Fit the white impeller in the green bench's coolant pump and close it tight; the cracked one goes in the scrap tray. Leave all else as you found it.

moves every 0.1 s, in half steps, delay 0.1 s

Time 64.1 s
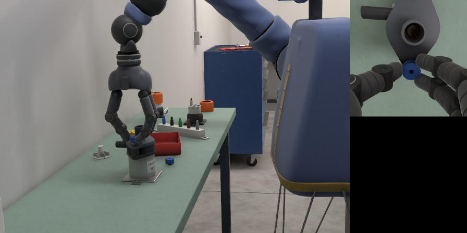C512 R473573563500600500598500479014t500482676i515518677m485519678e504446664

R502494498500468500500i500495499m500493498e514488493
R503496497500432500500
R503498495500410502500t500509497m500492498
R503498495500408502500t500510496i500493497m500491497e531472480
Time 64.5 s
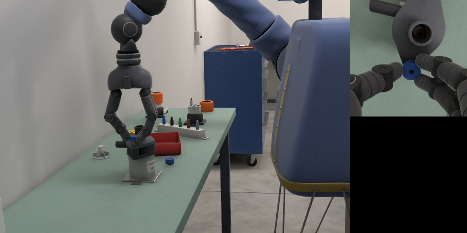C512 R473572563500600500599500511015t500482676i515518678m485519678e508442662

R503496497500436500500t500512495i500492497m500490496
R502492498500472500500m500489496
R502486500
R502480498t500511496i500493498m500490497
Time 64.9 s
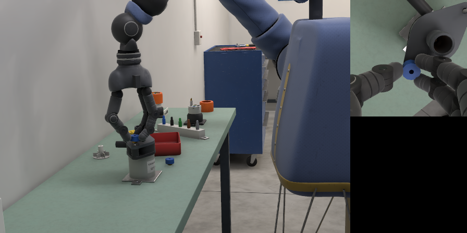C512 R473571563500600500588500547014t500482676i515518677m485519678e512438660

R500470498500502500500t500508497i500495498m500493497
R499460496500504500500
R488466489500510500500
R476484480500518500500
